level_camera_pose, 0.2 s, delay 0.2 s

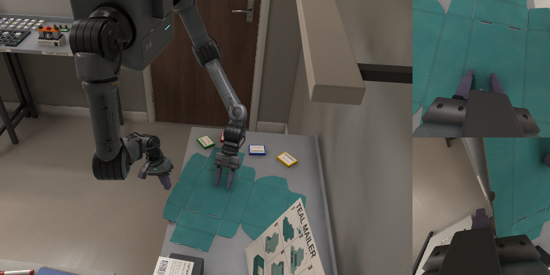R -149 1148 1073, 29 95 -10, 90 -31 -31, 0. L 72 1148 1082, -19 82 -55, -95 0 33, 40. Base. Camera 1169, 0 64 77, 100 0 0
R463787518529595490590469469000 L518787520481582445405500533040 B500500500

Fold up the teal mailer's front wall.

R470783515539591487586459471000 L518789520481582446406500533040
